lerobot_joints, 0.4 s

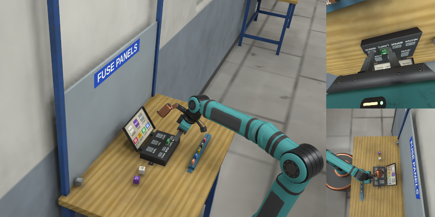R joints 56 -14 116 12 61 -36, 383 -401 955, 32 -15 -93, 41 91 0, 37. Camera 617 1121 2108, -8 -83 -55, -100 4 9
{"j1.pos": 55.8, "j2.pos": -14.3, "j3.pos": 115.5, "j4.pos": 12.3, "j5.pos": 61.3, "j6.pos": -35.7, "grip.pos": 34}

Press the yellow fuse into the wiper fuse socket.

{"j1.pos": 65.5, "j2.pos": -20.6, "j3.pos": 121.3, "j4.pos": 14.3, "j5.pos": 65.0, "j6.pos": -45.6, "grip.pos": 34}
